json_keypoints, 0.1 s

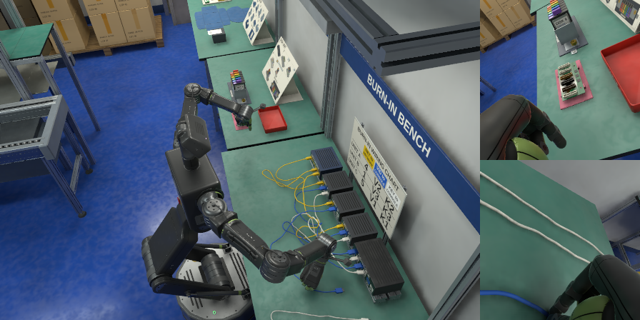R 322 -500 15, -10 11 -99, -77 -64 0, 0, tips 15 41 125, 17 51 125, 6 45 63, -10 43 56, -22 41 51. L 427 404 171, 17 1 -99, 1 -100 0, 9, tips 15 -30 124, 15 -64 125, 6 -43 74, -10 -41 66, -21 -39 60. Base. Camera -103 -1103 1498, 21 68 -70, 93 -37 -8
{"right": {"points": [334.3, -514.1, 134.0, 329.9, -494.0, 15.4, 314.5, -506.8, 15.5], "thumb": [14.5, 41.4, 124.7], "index": [16.7, 50.8, 125.4], "middle": [6.3, 44.9, 63.0], "ring": [-10.1, 42.6, 55.8], "little": [-21.5, 41.4, 51.0]}, "left": {"points": [406.9, 403.8, 289.2, 427.2, 389.9, 170.9, 427.0, 418.9, 171.0], "thumb": [15.0, -29.8, 124.4], "index": [15.3, -64.4, 125.3], "middle": [5.8, -43.1, 73.7], "ring": [-10.3, -40.7, 66.4], "little": [-21.0, -39.1, 59.8]}, "base": [0.0, 0.0, 0.000]}

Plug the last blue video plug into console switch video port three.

{"right": {"points": [326.4, -513.9, 133.9, 321.6, -493.6, 15.3, 306.2, -506.4, 15.5], "thumb": [15.9, 52.0, 121.1], "index": [17.9, 41.0, 121.7], "middle": [6.3, 45.0, 63.0], "ring": [-10.0, 42.7, 55.7], "little": [-21.0, 40.9, 51.3]}, "left": {"points": [406.9, 403.8, 289.2, 427.2, 390.2, 170.9, 427.0, 418.6, 171.0], "thumb": [14.8, -29.6, 124.5], "index": [15.1, -64.2, 125.2], "middle": [5.7, -43.2, 73.8], "little": [-20.7, -39.1, 60.0]}, "base": [0.2, 0.1, 0.001]}
